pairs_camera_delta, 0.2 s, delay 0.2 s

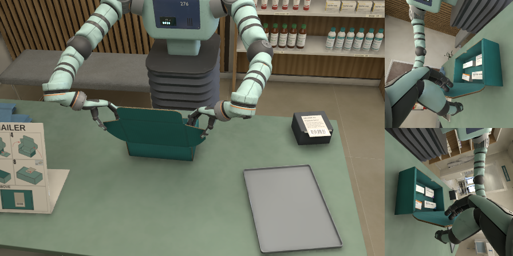R -276 -14 1209, 41 85 33, 84 -50 23, 35, tips 13 16 105, 18 63 105, 4 64 106. L 17 8 1166, -42 79 45, 66 61 -44, 36, tips 13 -15 105, 18 -64 106, 4 -64 106. Base. Camera 967, -4 -75 -67

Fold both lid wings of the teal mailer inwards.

R: position x=+0 y=+0 z=+1 rotation rx=+0.0 ry=+0.0 rz=+0.6 grip=-4 thumb thumb_x=+0 thumb_y=+4 thumb_z=+0 index index_x=+0 index_y=-3 index_z=+0 middle middle_x=+0 middle_y=-4 middle_z=+0 | L: position x=+0 y=+0 z=+0 rotation rx=-0.2 ry=+0.0 rz=-0.5 grip=-5 thumb thumb_x=+0 thumb_y=-5 thumb_z=+0 index index_x=+0 index_y=+4 index_z=+0 middle middle_x=+0 middle_y=+4 middle_z=+0 | base forward=+0 left=+0 turn_left=+0.0
